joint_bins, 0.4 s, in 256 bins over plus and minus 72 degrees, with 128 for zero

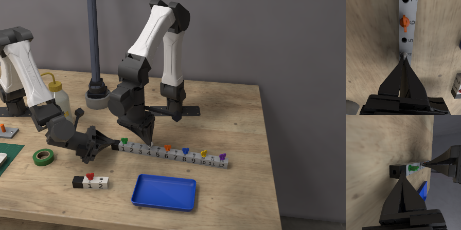R joints 40 29 118 -12 39 52, 281 88 32, -17 88 -45, -8 44 89, 0. L joints 30 0 123 57 90 -86, 303 212 45, 0 0 -100, 91 -42 1, 2. Camera 1117 256 710, -82 3 -57, 3 100 1

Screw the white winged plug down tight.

128 128 128 128 128 128 0 124 139 116 128 129 196 108
